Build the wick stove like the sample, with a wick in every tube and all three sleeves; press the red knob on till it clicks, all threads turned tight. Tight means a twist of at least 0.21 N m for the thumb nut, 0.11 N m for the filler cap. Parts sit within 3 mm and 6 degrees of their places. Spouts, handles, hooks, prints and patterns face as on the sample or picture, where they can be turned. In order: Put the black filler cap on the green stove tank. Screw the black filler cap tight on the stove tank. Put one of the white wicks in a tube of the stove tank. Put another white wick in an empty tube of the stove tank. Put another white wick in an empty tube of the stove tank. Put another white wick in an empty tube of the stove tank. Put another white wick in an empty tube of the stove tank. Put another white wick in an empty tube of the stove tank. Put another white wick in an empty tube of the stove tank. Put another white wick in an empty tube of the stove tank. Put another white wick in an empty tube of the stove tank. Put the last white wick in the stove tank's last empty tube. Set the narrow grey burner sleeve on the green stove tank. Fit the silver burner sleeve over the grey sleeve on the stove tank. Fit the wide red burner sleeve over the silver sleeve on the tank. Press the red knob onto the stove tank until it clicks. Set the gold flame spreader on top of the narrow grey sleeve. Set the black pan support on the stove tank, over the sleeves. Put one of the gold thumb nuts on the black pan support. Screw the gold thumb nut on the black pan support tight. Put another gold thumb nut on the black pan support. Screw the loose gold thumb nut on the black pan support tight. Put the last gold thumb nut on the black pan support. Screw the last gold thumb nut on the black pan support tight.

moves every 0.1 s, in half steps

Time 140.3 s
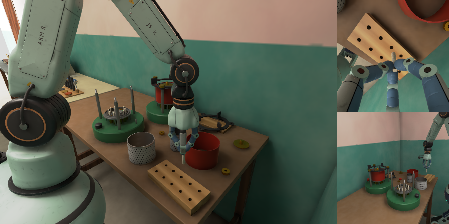C526 R510589374501600500582499443003t500493645i511506646m492505646e450463370

R437484585500506500500t500512493
R437484585500506500500
R437484585502506502500
R437484583502506502500
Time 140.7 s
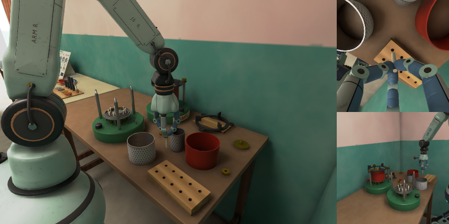C526 R497586392501600499580499439003t500493646i511506646m492505646e439461372

R437484583502506502500
R437484585502508502500
R437484587502508502500
R437482587502506502500
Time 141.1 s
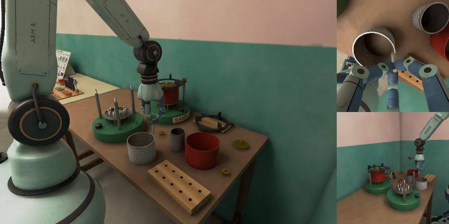C526 R485583408501600499577499436003t500493646i511506646m492505646e433459372

R437482587502506500500
R437484585502506502500
R437484587502506502500
R437484585502506502500
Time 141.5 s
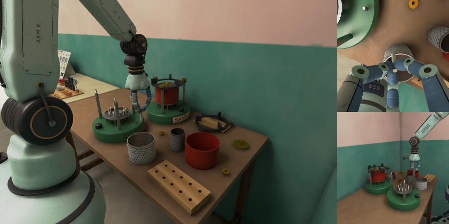C526 R469578429501600500573499432003t500493646i511506646m492505646e432460374

R437484585502506502500
R437484587500506502500
R437486587500506502500i481491488m518492488
R437484587502506502500
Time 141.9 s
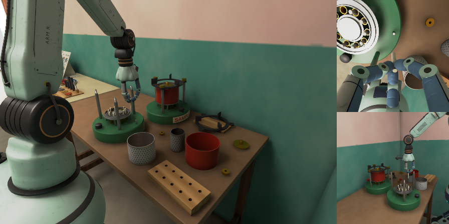C526 R456575448501600499570499429003t500493646i511506646m492505646e432462381

R437484587502506500500
R437486585502506500500
R439492583502506502500
R449514569502508502500
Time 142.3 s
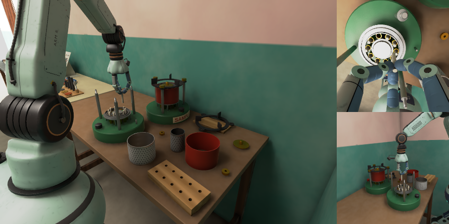C526 R442572466501600500567500426003t500493645i510506646m492505646e431465391

R461538553500508502500
R479550530
R492548512502502500500
R500530500502502500500
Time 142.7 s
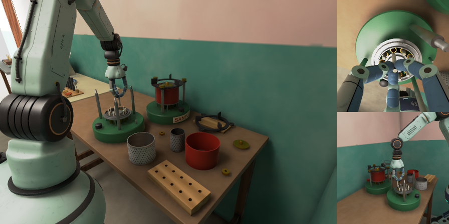C526 R436581474500600500564500423003t500493645i510506646m492505646e431470401

hold
hold
hold
R500506502
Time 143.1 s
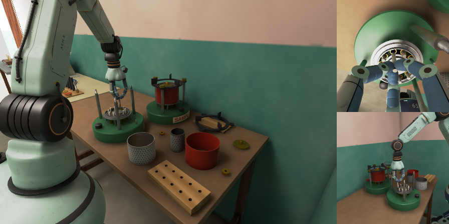C526 R436582474500600500563500423003t500493645i510506646m492505646e431471401

R500512502
R500518502
R500520500
R498524500
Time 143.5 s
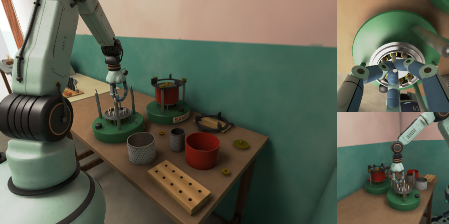C526 R436586474500600500563500423003t500493645i510506646m492505646e431472403

R498528500
R498534502
R500536502
R498536502
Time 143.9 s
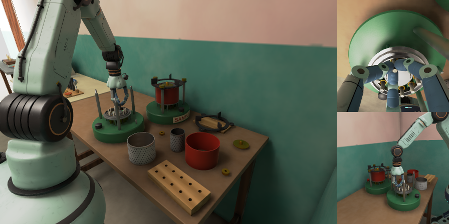C526 R436593474500600500563500423003t500494645i510506646m492505645e431474407

R498532500
R498520500
Rt501511494i481491488m518493489
R500504500
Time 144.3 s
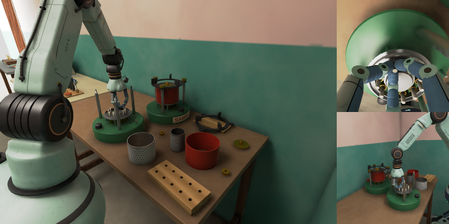C526 R436596474500600500563500423003t500494645i510506646m492505646e431476409

hold
Rt500508496i485493492m514494492
Rt500503499i495498498m505498498
R500502500t500499500i501500500m499500500
R500500500t500497500i503501500m498501500
R500496500t500495500i504502500m496502500
R500476500t500480500i515509500m485509500
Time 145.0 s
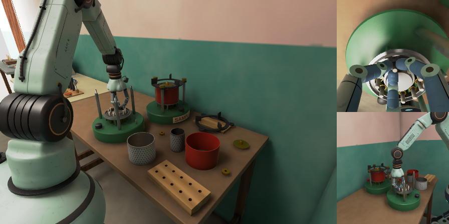C526 R436595474500600500563500423009t500490646i513507646m489506646e431475408

R502456500t500470500i524514500m475514500
R514450490t500466500i528516500m471516500
R530458477i518511500
R553478463t500489500m489506500
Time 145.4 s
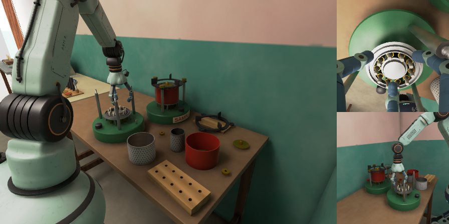C526 R439586472500600501563500423074t500455646i539523646m462522646e432471402

R573494449
R581504443
R583506443
R583506443
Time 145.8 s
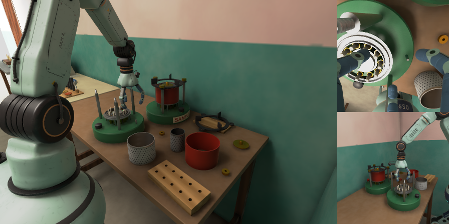C526 R456586460500600501563501423081t500452646i542524646m458524647e436468395

R581504443
R581506443
R581506443
R581506441
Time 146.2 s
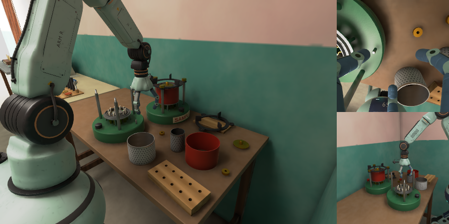C526 R474587447500600501563501423081t500452646i542524646m458524647e441467390

R581504443
R581506443
R581506443
R583506443
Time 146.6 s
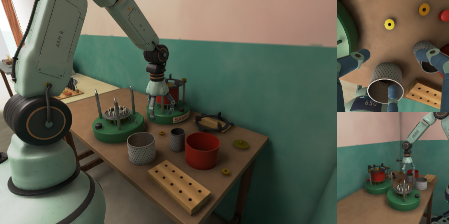C526 R491588435500600501563501423081t500452646i542524646m458524647e447467388

R581506443
R573516449
R563526455
R540536473
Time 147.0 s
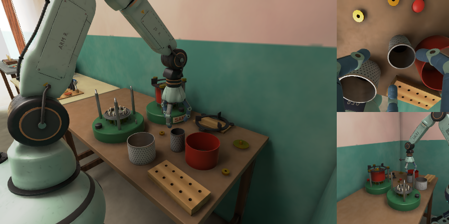C526 R508592423500600501563501423081t500452646i542524646m458524647e455470387

R516538488
R504526498
R500508500
hold
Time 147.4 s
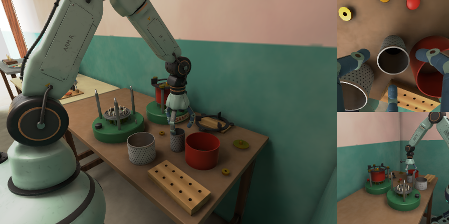C526 R510597422500600500563500423081t500452646i542524646m458524647e458472388

hold
R500510500t500505500i496497500m504498500
R500522500
R500534502t500505500i496497500m504498500
